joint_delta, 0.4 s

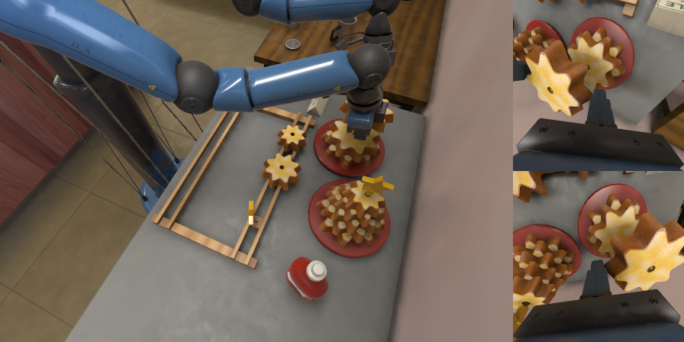R joints -19 40 62 1 -86 24, 683 -5 173, 24 11 -96, 8 99 13, 0. L joints 1 37 64 23 -89 -1, 694 145 170, 21 -38 -90, 6 92 -37, 0. Torso joints 828. Base. Camera 554 -456 712, -16 45 -88, 96 28 -3

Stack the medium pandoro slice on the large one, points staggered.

R499501376503626497500 L499504370508617451500 B500500500
